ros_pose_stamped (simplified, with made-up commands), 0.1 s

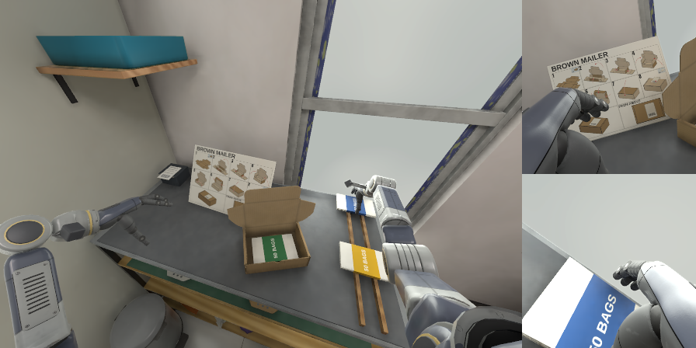R 653 -534 874, -1 0 -100, 92 -40 -1, 96, tips 15 -21 118, 21 114 119, 4 115 121, -13 116 117, -28 112 96. L 473 261 1079, 10 -52 -85, -89 34 -31, 96, tips 15 12 123, 21 -106 124, 4 -106 125, -12 -107 121, -28 -105 102. Base. Camera 121 -10 1510, 78 -9 -62, -11 -99 0
right_pose: {position: {x: 0.6528, y: -0.5337, z: 0.8736}, orientation: {x: -0.837, y: -0.548, z: 0.002, w: 0.004}}
right_gripper: {position: 0.0960}
right_thumb: {thumb_x: 0.0149, thumb_y: -0.0205, thumb_z: 0.1177}
right_index: {index_x: 0.0210, index_y: 0.1145, index_z: 0.1189}
right_middle: {middle_x: 0.0040, middle_y: 0.1150, middle_z: 0.1205}
right_ring: {ring_x: -0.0128, ring_y: 0.1157, ring_z: 0.1169}
right_little: {little_x: -0.0282, little_y: 0.1121, little_z: 0.0961}
left_pose: {position: {x: 0.4730, y: 0.2612, z: 1.0788}, orientation: {x: 0.513, y: -0.814, z: 0.255, w: 0.100}}
left_gripper: {position: 0.0960}
left_thumb: {thumb_x: 0.0154, thumb_y: 0.0124, thumb_z: 0.1228}
left_index: {index_x: 0.0214, index_y: -0.1057, index_z: 0.1242}
left_middle: {middle_x: 0.0044, middle_y: -0.1059, middle_z: 0.1252}
left_ring: {ring_x: -0.0124, ring_y: -0.1071, ring_z: 0.1213}
left_little: {little_x: -0.0279, little_y: -0.1047, little_z: 0.1020}
base: {forward: 0.0000, left: 0.0000, turn_left: 0.000}

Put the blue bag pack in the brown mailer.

right_pose: {position: {x: 0.6520, y: -0.5340, z: 0.8597}, orientation: {x: -0.837, y: -0.547, z: 0.001, w: 0.001}}
right_thumb: {thumb_x: 0.0148, thumb_y: -0.0207, thumb_z: 0.1177}
right_index: {index_x: 0.0211, index_y: 0.1152, index_z: 0.1190}
right_middle: {middle_x: 0.0041, middle_y: 0.1152, middle_z: 0.1205}
right_ring: {ring_x: -0.0128, ring_y: 0.1159, ring_z: 0.1169}
right_little: {little_x: -0.0281, little_y: 0.1121, little_z: 0.0961}
left_pose: {position: {x: 0.4722, y: 0.2613, z: 1.0792}, orientation: {x: 0.512, y: -0.814, z: 0.256, w: 0.099}}
left_thumb: {thumb_x: 0.0154, thumb_y: 0.0125, thumb_z: 0.1228}
left_index: {index_x: 0.0213, index_y: -0.1059, index_z: 0.1243}
left_middle: {middle_x: 0.0044, middle_y: -0.1061, middle_z: 0.1252}
left_ring: {ring_x: -0.0128, ring_y: -0.1068, ring_z: 0.1211}
left_little: {little_x: -0.0276, little_y: -0.1041, little_z: 0.1025}
base: {forward: 0.0000, left: 0.0001, turn_left: 0.000}
